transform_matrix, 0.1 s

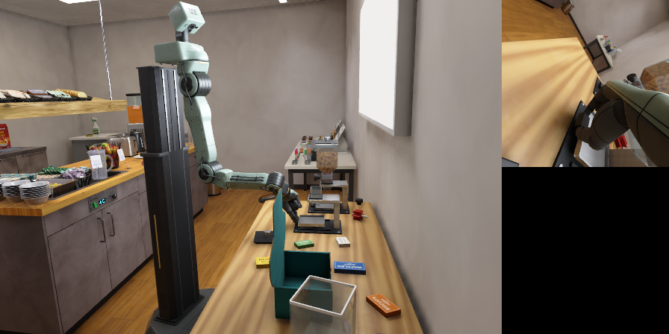R 506 120 43, 36 17 -92, -24 97 8, 14, tips 19 36 147, 20 84 149, 8 54 76, -14 52 68. Base. Camera 991 -1393 607, -41 89 -19, 91 41 -4
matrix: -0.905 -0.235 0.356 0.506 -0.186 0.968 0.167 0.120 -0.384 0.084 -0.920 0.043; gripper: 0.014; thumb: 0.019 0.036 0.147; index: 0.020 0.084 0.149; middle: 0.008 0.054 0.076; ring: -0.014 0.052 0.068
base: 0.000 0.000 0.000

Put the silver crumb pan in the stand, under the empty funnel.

matrix: -0.908 -0.234 0.348 0.518 -0.186 0.968 0.166 0.122 -0.376 0.086 -0.923 0.035; gripper: 0.000; thumb: 0.025 0.082 0.125; index: 0.032 0.029 0.120
